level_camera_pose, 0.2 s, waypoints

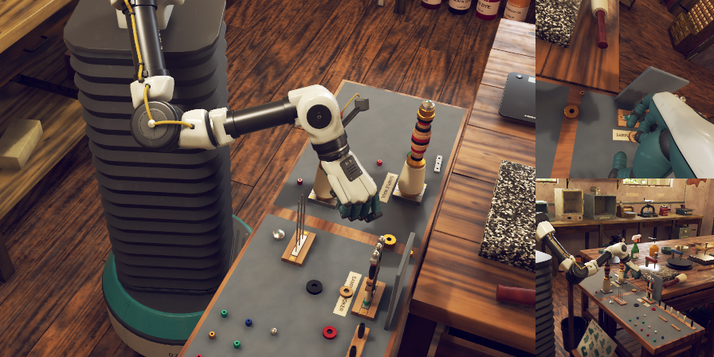R 174 911 903, -3 99 10, 67 9 -74, 21, tips 17 22 107, 17 72 108, 6 44 74, -10 40 66, -22 39 60. Base. Camera 1895, 1 67 74, 100 -1 0
R543728476497599510567509426021t500500500i500500500m500500500r500500500l500500500 B500500500

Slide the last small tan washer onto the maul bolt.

R542732469503600507539505408022t500499500i500501500
